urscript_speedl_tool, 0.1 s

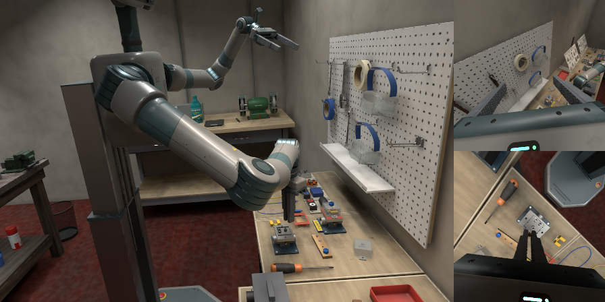R 172 581 934, 0 100 0, -55 0 84, 9. L 259 7 1355, 63 46 -63, -70 0 -71, 128. Base. Camera 700, -3 32 95, 100 9 0

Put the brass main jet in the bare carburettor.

speedl(in_tool([0.011, 0.021, 0.016, 0.01, 0.00, -0.31]), a=5) # right
rq_move(255) # right
speedl(in_tool([0.000, 0.000, 0.000, 0.00, 0.00, 0.00]), a=5) # left
rq_move(0) # left
set_base([0.000, 0.000, 0.00])
